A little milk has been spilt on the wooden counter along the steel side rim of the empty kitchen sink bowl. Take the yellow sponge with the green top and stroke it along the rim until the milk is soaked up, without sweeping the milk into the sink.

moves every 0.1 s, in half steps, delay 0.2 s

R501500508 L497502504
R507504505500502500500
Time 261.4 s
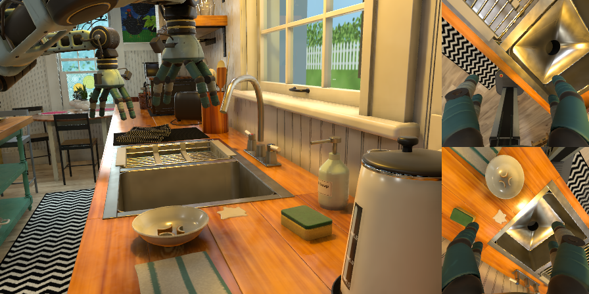C513 R484521453500600501415499552112t519434631i519566631m481566631r481434631e454474386 L420537531500600500586500448111t519566631i519434631m481434631r481566631e343487541

R520512499500506498500 L499504504
R542526491501514496500
R566542480503522494500
R590554472505528493500
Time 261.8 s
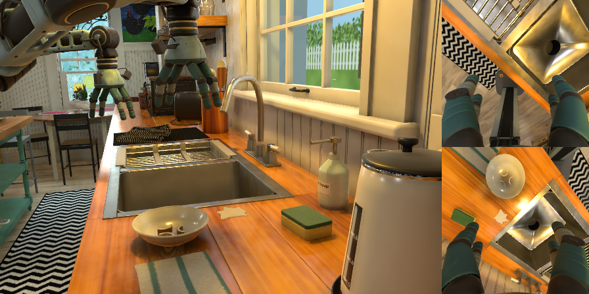C513 R486522452500600501416500554112t519434631i519566631m481566631r481434631e454474386 L420537531500600500586500448111t519566631i519434631m481434631r481566631e343487542

R605562464505534493500
R614566460506536491500
R616568460506538491500
R616570458506538489500
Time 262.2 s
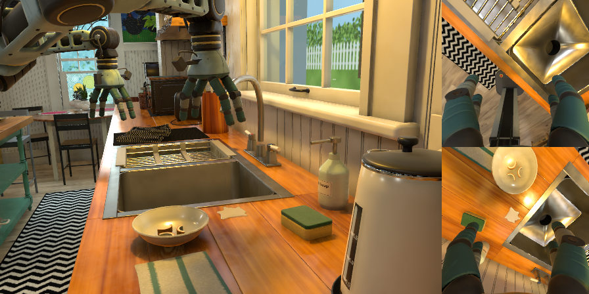C513 R502532446504600504427500569112t519434631i519566631m481566631r481434631e454475386 L420537531500600500586500448111t519566631i519434631m481434631r481566631e343487542

R616570458506538489500
R614570460504538488500
R610570461506540489500
R599570465504536488500
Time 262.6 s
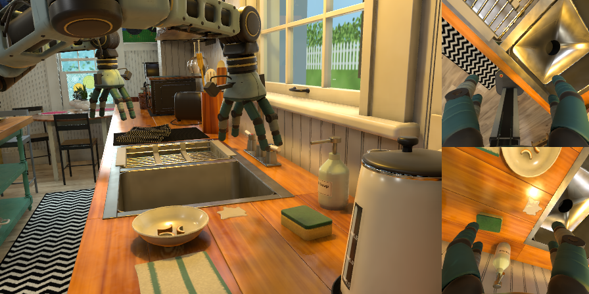C513 R519542439508599507441500581112t519434631i519566631m481566631r481434631e457478387 L420537531500600500586500448111t519566631i519434631m481434631r481566631e343487542

R586570471504530490500
R573576475
R566584478501510494500
R554582482
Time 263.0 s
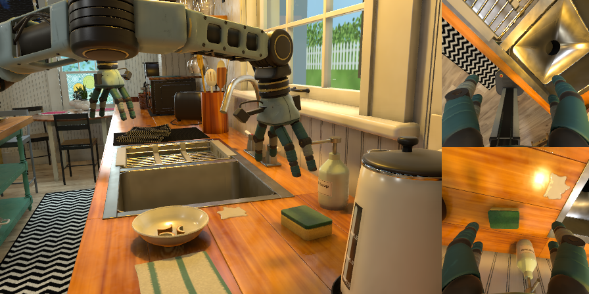C513 R537554433514599507458499591112t519434631i519566631m481566631r481434631e463489392 L421537531500600500586500448111t519566631i519434631m481434631r481566631e343487542

R538570490
R523550496
hold
R502512502498500500500 L497502504
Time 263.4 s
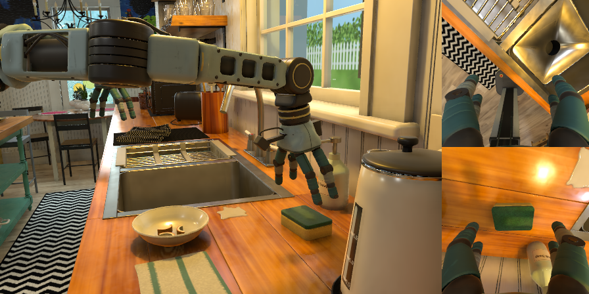C513 R544565430516598507460499592112t519434631i519566631m481566631r481434631e465498396 L421537531500600500586500448111t519566631i519434631m481434631r481566631e343487542

hold
hold
hold
R495516505
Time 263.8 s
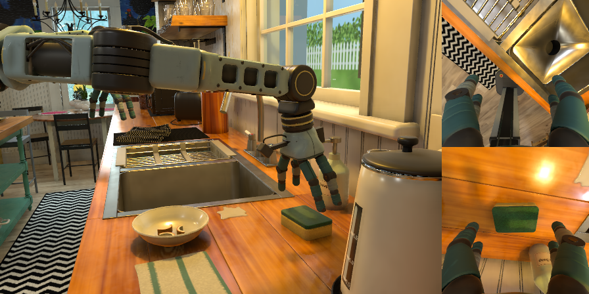C513 R545567429516599507460500592112t519434631i519566631m481566631r481434631e466501398 L420537531500600500586500448111t519566631i519434631m481434631r481566631e343487542

R495532503
R493552503
R495564503
R495564503
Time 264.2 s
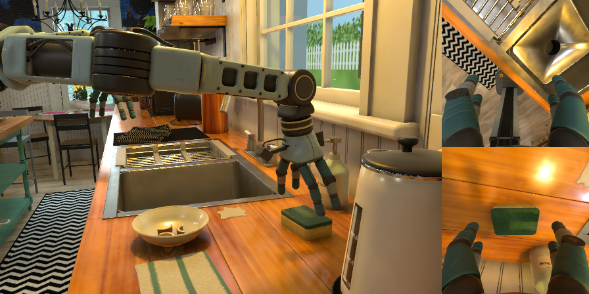C513 R545571429516599507460500592112t519434631i519566631m481566631r481434631e466502399 L420537531500600500586500448111t519566631i519434631m481434631r481566631e343487542

R495556503
R495536503
hold
hold
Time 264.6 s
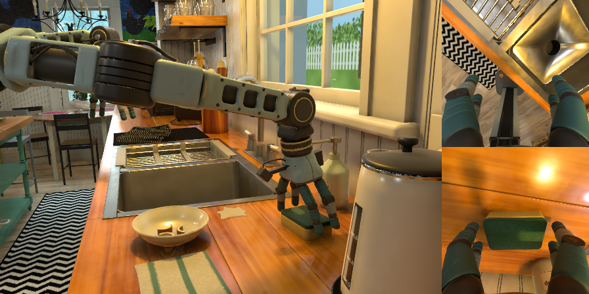C513 R545580429516599507460500592112t519434631i519566631m481566631r481434631e466505400 L421537531500600500586500448111t519566631i519434631m481434631r481566631e343487542

hold
hold
hold
R497502506
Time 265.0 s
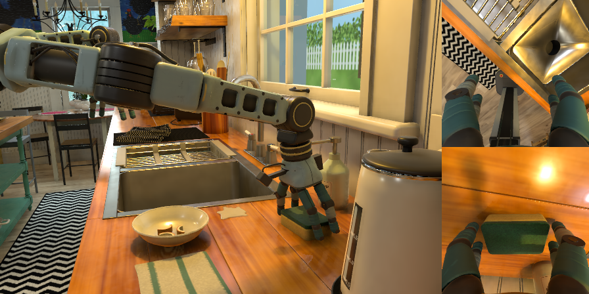C513 R545581429516599507460500592112t519434631i519566631m481566631r481434631e466506400 L420537531500600500586500448111t519566631i519434631m481434631r481566631e343487542

R495502507
hold
hold
hold
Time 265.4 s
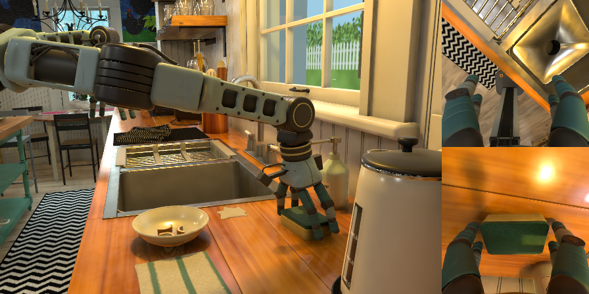C513 R544581430516599507460500592112t519434631i519566631m481566631r481434631e466506400 L420537531500600500586500448111t519566631i519434631m481434631r481566631e343487542

Rt500503500i500497500m500497500r500503500
Rt500512500i500488500m500488500r500512500
Rt500512500
Rt500511500i500489500m500489500r500511500
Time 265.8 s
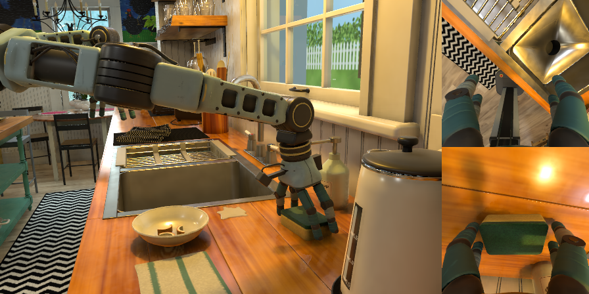C513 R544581430516599507460500592107t519439632i519562632m481562632r481438632e466506400 L420537531500600500586500448111t519566631i519434631m481434631r481566631e343487542

Rt500504500i500497500m500497500r500503500
Rt500504501i500494501m500494501r500506501
R497500506t500506501i500491501m500491501r500509501
R497488506
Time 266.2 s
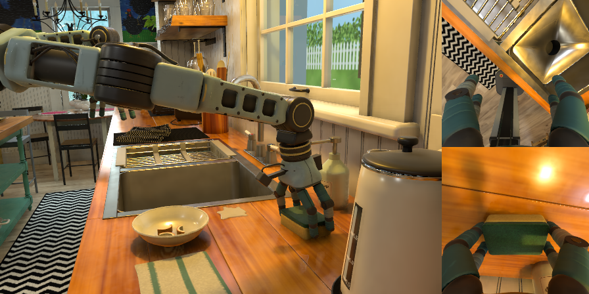C513 R544581430516599507460500592090t519448631i519554631m481554632r481447632e466506400 L420537531500600500586500448111t519566631i519434631m481434631r481566631e343487542

R495472507i500492501
R484460526500504500500t500504499i500493500m500494500r500506500
R469456552500508500500t500504500i500493500m500494500r500506500
R452470581500514500500t500505500i500493500m500493500r500507500
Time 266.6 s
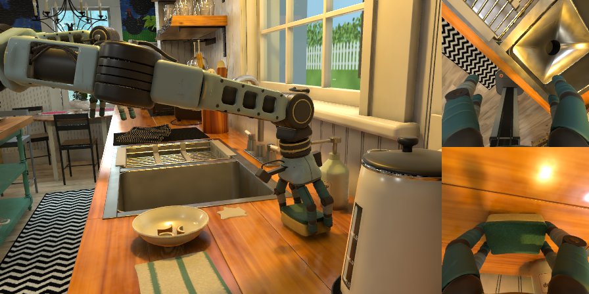C513 R544578431516598507461500592081t519451632i519549632m481548632r481452632e466504399 L421537531500600500586500448111t519566631i519434631m481434631r481566631e343487542

R441488604500516500500t500506500i500492500m500493500r500507500
R435504615500518500500m500493500r500507500
R435512615500518502500t500506500r500507500
R443512598502516502500t500504500i500494500m500495500r500505500
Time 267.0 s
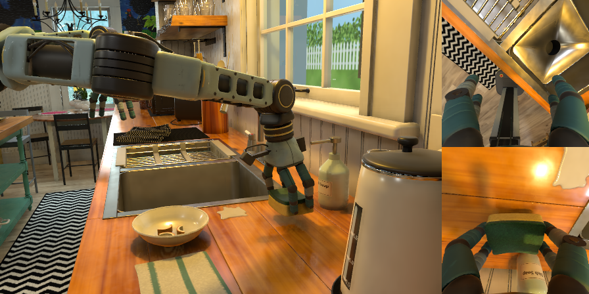C513 R537574443517598505467501594077t519454631i519546632m481546632r481454632e466502399 L420537531500600500586500448111t519566631i519434631m481434631r481566631e343487542

R457510576502512500500i500496500m500497500r500503500
R472506548502508500500t500502500i500497500m500498500r500502500
Ri500498500m500499500r500501500
Rr500501500
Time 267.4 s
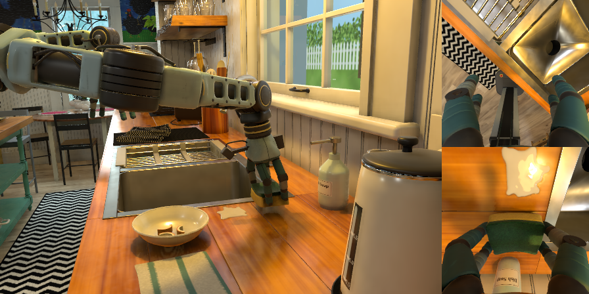C513 R528575458517598504476500597075t519455631i519546632m481545632r481455632e467508403 L421537531500600500586500448111t519566631i519434631m481434631r481566631e343487542

Rt500501500i500498500m500499500r500501500
Rr500501500
hold
Ri500497500m500498500
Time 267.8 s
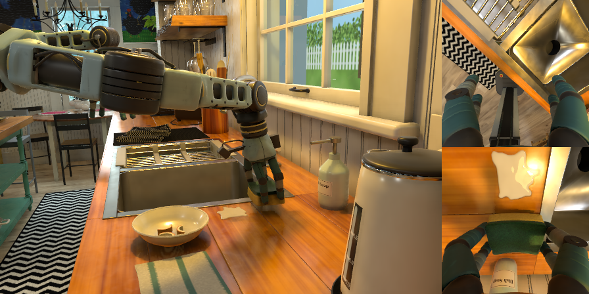C513 R528575459517598504477500597078t519454631i519548631m481547631r481453631e467508403 L420537531500600500586500448111t519566631i519434631m481434631r481566631e343487542

hold
R499504504i500497500r500502500
Rm500498500
Ri500497500
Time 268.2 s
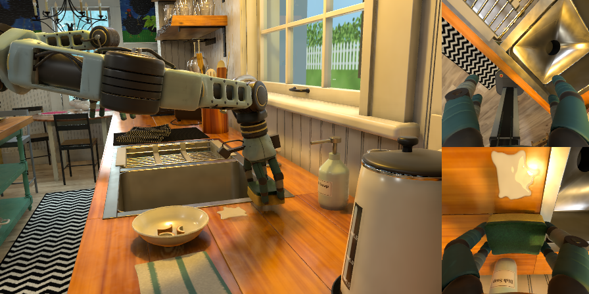C513 R528575459517598504477500597079t519453631i519549631m481548631r481453631e467508403 L420537531500600500586500448111t519566631i519434631m481434631r481566631e343487542

hold
hold
R498516502r500502500
R494528499
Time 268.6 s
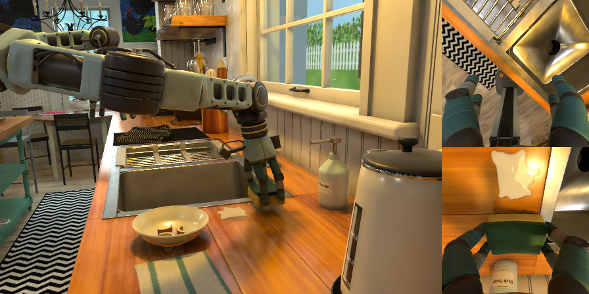C513 R528576459517598504477500597080t519453631i519549631m481549631r481452631e467508403 L420537531500600500586500448111t519566631i519434631m481434631r481566631e343487542

R490538498
R484538497
R476528496
R470516495
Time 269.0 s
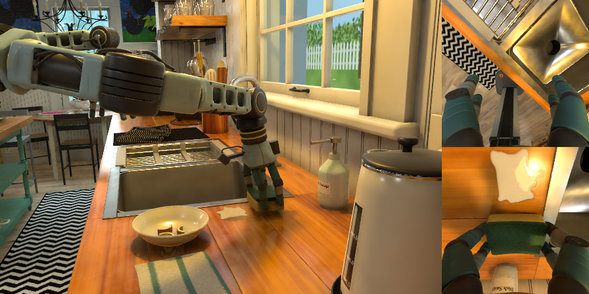C513 R527580458517598504477500597080t519453631i519549631m481549631r481452631e467509403 L420537531500600500586500448111t519566631i519434631m481434631r481566631e343487542

R468506495
R466504496
R466504496
R466504496
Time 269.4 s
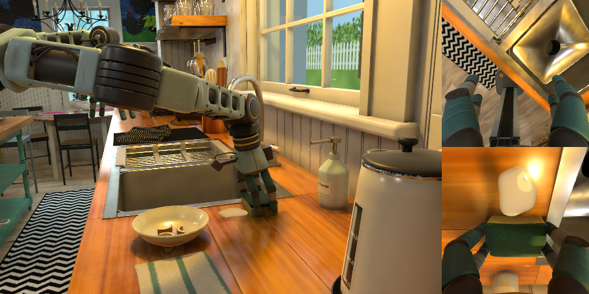C513 R522582457518598504477500597080t519453631i519549631m481549631r481451631e466506400 L420537531500600500586500448111t519566631i519434631m481434631r481566631e343487542

R466504496
R466504496
R466504496
R466504496
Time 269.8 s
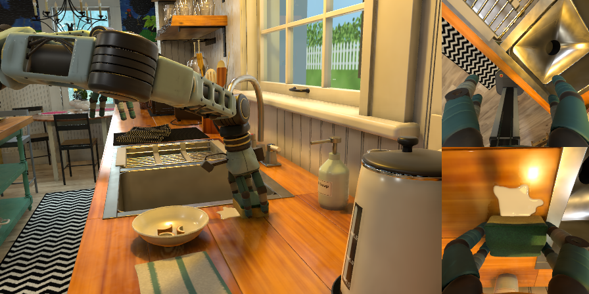C513 R517582456518598504477500597080t519453631i519549631m481549631r481451631e465501397 L420537531500600500586500448111t519566631i519434631m481434631r481566631e343487542

R466502496
R466504496
R466504496
R466504496
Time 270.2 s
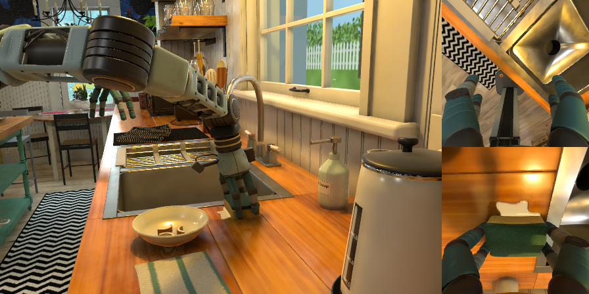C513 R512582454518598504477500597080t519453631i519549631m481549631r481451631e465497395 L420537531500600500586500448111t519566631i519434631m481434631r481566631e343487542

R466504496
R466504496
R466504496
R468502497
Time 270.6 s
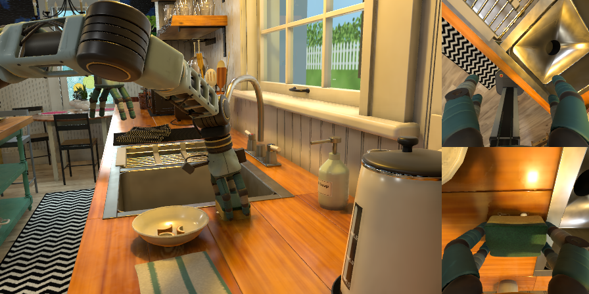C513 R506582453518598504477500597080t519453631i519549631m481549631r481451631e464493394 L420537531500600500586500448111t519566631i519434631m481434631r481566631e343487541

R482502501
R499504504
R519504509
R534504514
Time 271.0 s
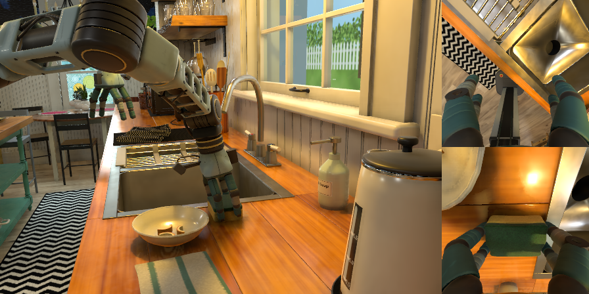C513 R503582452517598504477500597080t519453631i519549631m481549631r481451631e463490393 L420537531500600500586500448111t519566631i519434631m481434631r481566631e343487542

R544504517
R548504518
R548504518
R548504516
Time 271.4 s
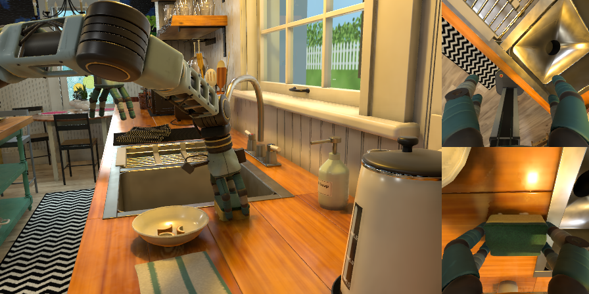C513 R509582454517599504477500597080t519453631i519549631m481549631r481451631e464495395 L420537531500600500586500448111t519566631i519434631m481434631r481566631e343487541

R548504516
R548504518
R548504518
R548502516
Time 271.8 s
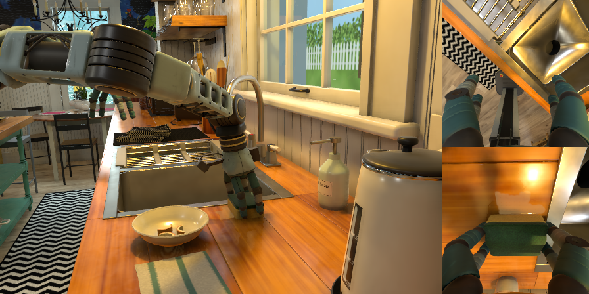C513 R516582455517599504477500597080t519453631i519549631m481549631r481451631e465500397 L420537531500600500586500448111t519566631i519434631m481434631r481566631e343487542

R544490515
R536478514
R524466512
R515462508
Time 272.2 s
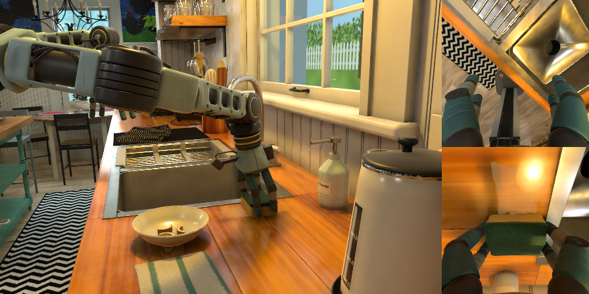C513 R524581457516599504477500597080t519453631i519549631m481549631r481451631e466507401 L421537531500600500586500448111t519566631i519434631m481434631r481566631e343487542

R507470505
hold
hold
hold
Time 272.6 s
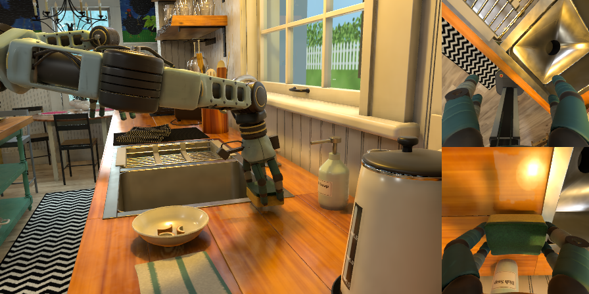C513 R527575458517598504477500597080t519453631i519549631m481549631r481451631e467508402 L420537531500600500586500448111t519566631i519434631m481434631r481566631e343487542

hold
R505502495498498500500
R511500482498496500500
R525498459500492500500
